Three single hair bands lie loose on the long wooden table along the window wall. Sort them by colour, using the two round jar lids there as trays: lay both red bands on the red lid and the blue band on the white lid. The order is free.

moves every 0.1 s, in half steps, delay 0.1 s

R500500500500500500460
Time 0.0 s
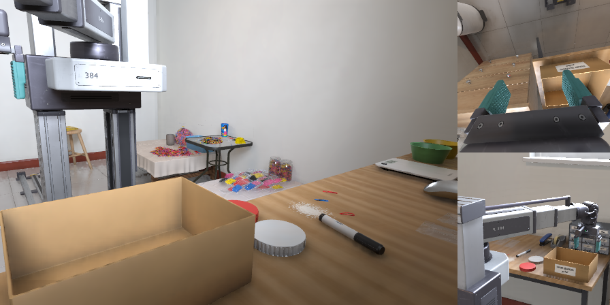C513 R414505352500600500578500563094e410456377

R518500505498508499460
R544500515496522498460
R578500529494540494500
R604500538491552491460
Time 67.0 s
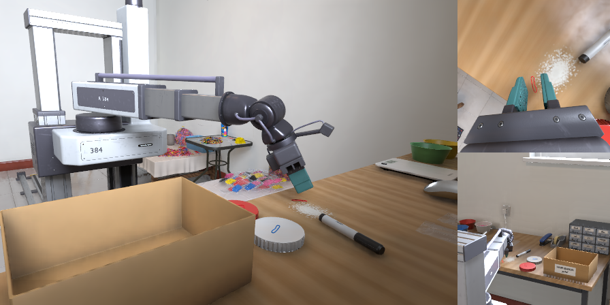C513 R548554414547588494487500401027e504512430

R504502505
R502500501502500501500
hold
hold
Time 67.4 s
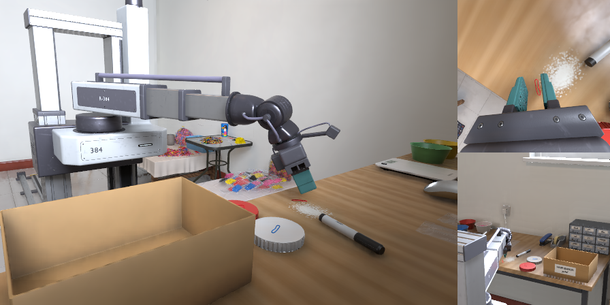C513 R549555415546589494488500401027e505512430

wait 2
R500502500
R500504500
R500506500
R500506500
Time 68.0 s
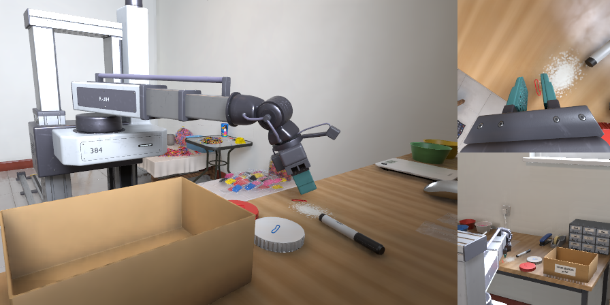C513 R549555415546589495488500401027e505512430

R500506500
R500508500
R500510500
R500510500
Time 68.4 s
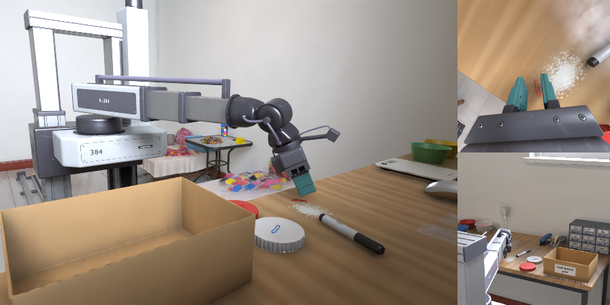C513 R549557415546589495488500401027e505513430

R500510500
R500510500
R500512500
R500510500
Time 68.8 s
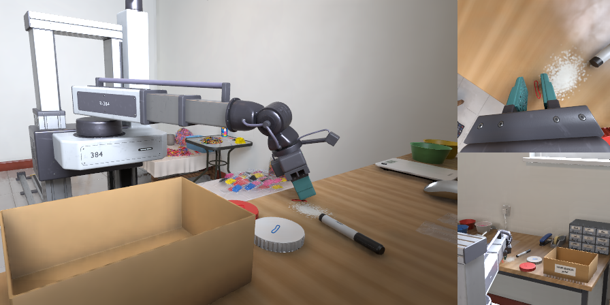C513 R549559415546589495488500401027e505516430

R500508500
R500508500
hold
R500506500
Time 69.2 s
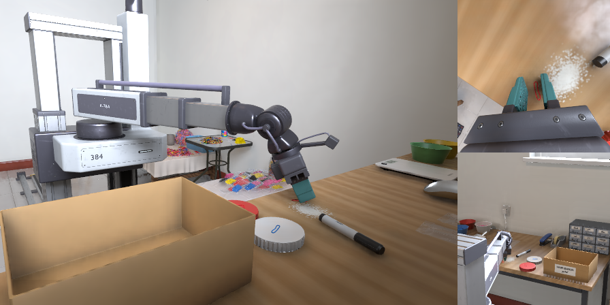C513 R549561415546589495488500401027e505517430

hold
R500500500
hold
hold
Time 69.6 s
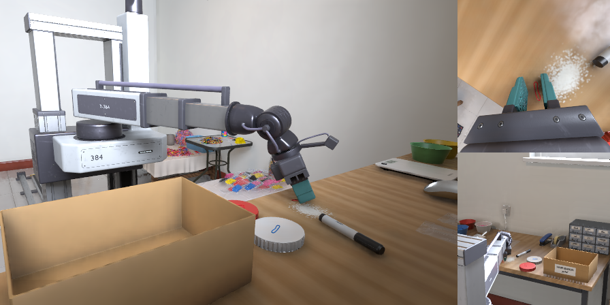C513 R549561415546589494488500401027e505518430

hold
hold
R500500500500500500480
hold
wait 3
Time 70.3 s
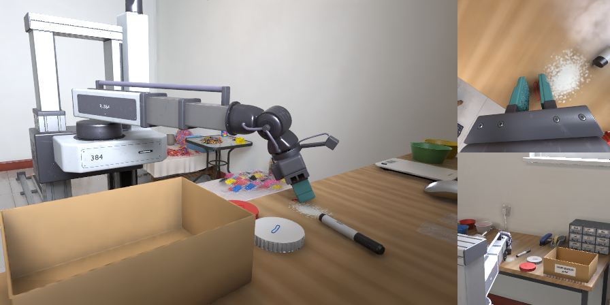C513 R549561415546589494488500401012e505517430

hold
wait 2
R500498500
R500490500e500490500
R500476500e500476500
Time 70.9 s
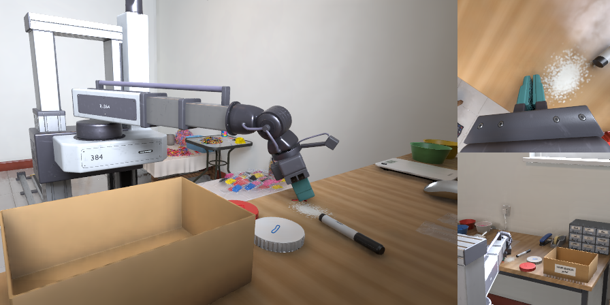C513 R549560415546589494488500401004e505517430

R500466500e500466500
R500470500e500470500
hold
hold
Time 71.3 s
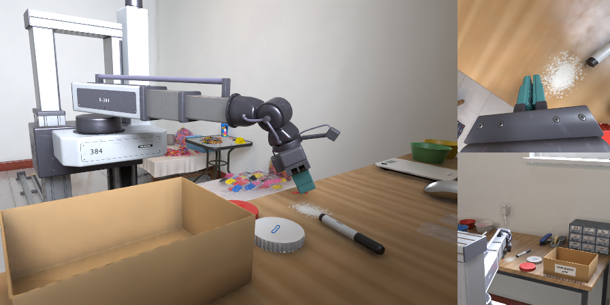C513 R549555415546589494488500401004e505511430

hold
hold
R496498498499500497500
R477488483498500487500
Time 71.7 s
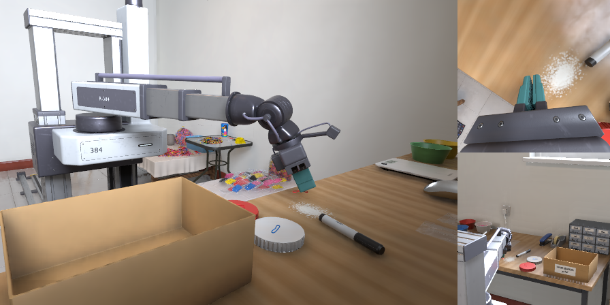C513 R549555415547588494488500401004e505512430

R454478468497502476500
R426478451496502478500
R413486439499504486500
R406494431499504493500
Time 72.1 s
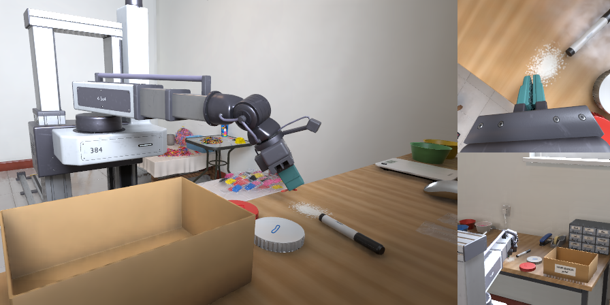C513 R536551406558581492486500401004e488512425

R404498430499504497500
R404502430499504502500
R409504433500504504500
R424508443501504507500
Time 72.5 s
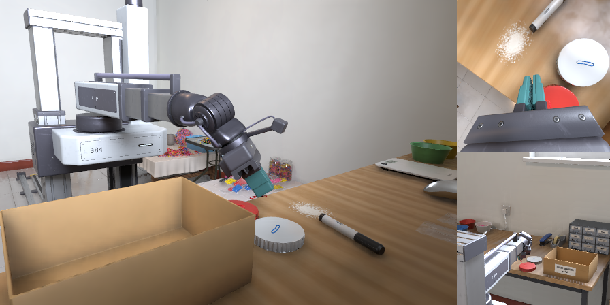C513 R517551392558581491484500401004e472512414

R443508458501504510500
R466508475
R484504487500502504500
hold
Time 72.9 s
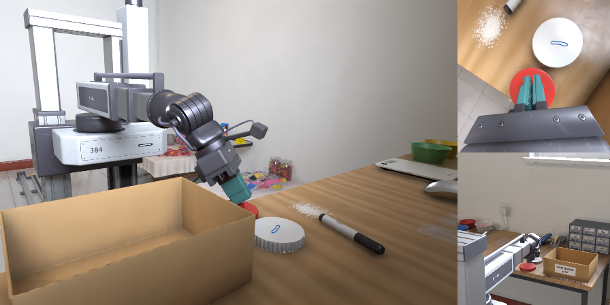C513 R509552386555583490482500402004e467512410

hold
hold
R502510501503500511500
R503518499505500521500
R503516499503500520500
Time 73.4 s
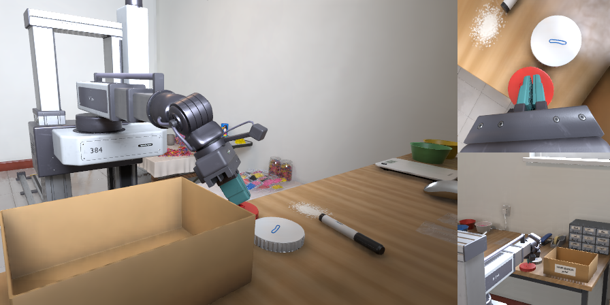C513 R509553386552585490482500402004e467512409

R500508500502500513524
hold
hold
R500502500
